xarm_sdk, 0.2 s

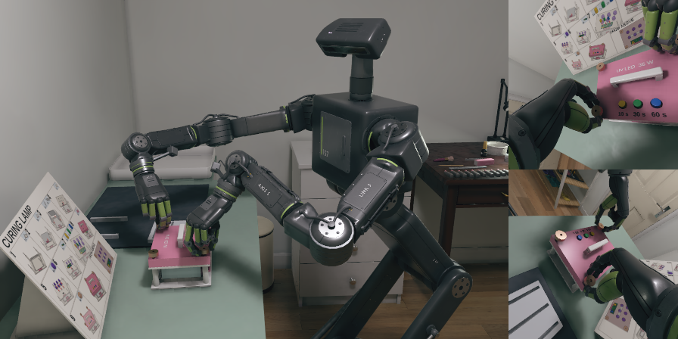R 581 -109 107, -1 0 -100, -19 98 0, 23, tips 15 27 124, 24 64 126, 6 64 125, -10 40 66, -22 39 60. L 512 85 106, 0 0 -100, -98 -19 0, 22, tips 15 -27 125, 23 -63 125, 7 -65 125, -10 -40 66, -21 -39 60. Base. Camera 782 1142 661, -34 -89 -31, -93 36 -2
right.set_servo_cartesian([580.6, -109.0, 107.0, 179.7, -0.3, -169.3])
right.set_gripper_position(201)
right.move_thumb(15.3, 26.5, 124.3)
right.move_index(23.8, 64.1, 125.5)
right.move_middle(6.2, 64.3, 125.4)
right.move_ring(-9.8, 40.4, 66.2)
right.move_little(-21.5, 38.7, 59.7)
left.set_servo_cartesian([512.3, 84.8, 106.1, -179.9, -0.1, -79.3])
left.set_gripper_position(195)
left.move_thumb(14.8, -27.3, 124.7)
left.move_index(23.4, -63.5, 125.2)
left.move_middle(6.5, -65.1, 125.3)
left.move_ring(-9.9, -40.5, 65.8)
left.move_little(-21.4, -39.4, 59.5)
base.move(0.0, 0.0, 0.0)

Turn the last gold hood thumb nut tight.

right.set_servo_cartesian([581.4, -108.8, 106.7, 179.9, 0.1, -167.8])
right.set_gripper_position(164)
right.move_thumb(15.3, 28.5, 123.3)
right.move_index(23.8, 62.4, 125.5)
right.move_middle(6.2, 63.3, 124.4)
right.move_ring(-9.9, 40.6, 66.2)
right.move_little(-21.3, 38.7, 59.7)
left.set_servo_cartesian([512.6, 85.1, 105.9, -179.7, 0.4, -77.8])
left.set_gripper_position(34)
left.move_thumb(15.8, -39.3, 121.7)
left.move_index(22.4, -57.5, 124.2)
left.move_middle(6.5, -60.2, 123.3)
left.move_ring(-9.9, -40.5, 62.8)
left.move_little(-21.4, -39.4, 57.5)
